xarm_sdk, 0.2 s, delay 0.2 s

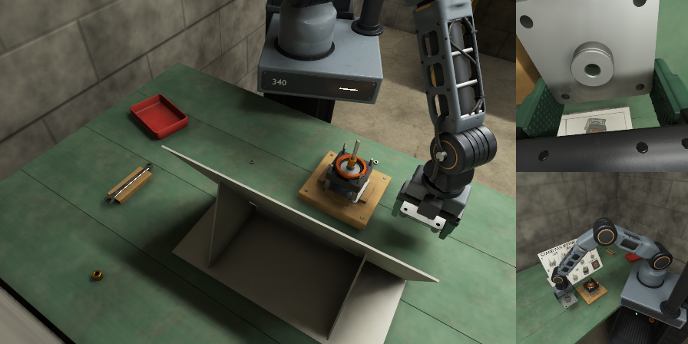R 499 274 868, 0 -1 -100, 41 91 0, 83. Base. Camera 967 16 1465, -66 -10 -74, -16 99 1
arm.set_servo_cartesian([499.0, 274.1, 868.1, -179.8, 0.2, 155.8])
arm.set_gripper_position(754)
base.move(0.0, 0.0, 0.0)

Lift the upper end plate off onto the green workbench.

arm.set_servo_cartesian([499.0, 274.1, 822.7, -180.1, 0.3, 155.9])
arm.set_gripper_position(633)
